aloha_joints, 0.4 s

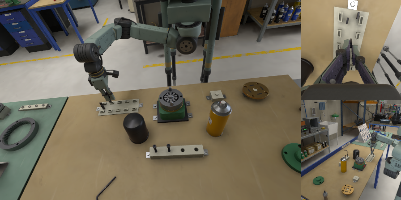R joints 92 104 -78 95 -74 101 -104, 603 -342 78, 0 0 -100, -94 -35 0, 3. Torso joints 554. Base. Camera 1030 45 600, -61 -26 -75, -22 96 -15
[1.603, 1.820, -1.353, 1.664, -1.298, 1.755, -1.813, 0.02, 0.554, 0.000, 0.000, 0.000]

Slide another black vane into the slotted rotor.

[1.553, 1.948, -1.258, 1.780, -1.132, 1.777, -1.357, 0.00, 0.554, 0.000, 0.000, 0.000]
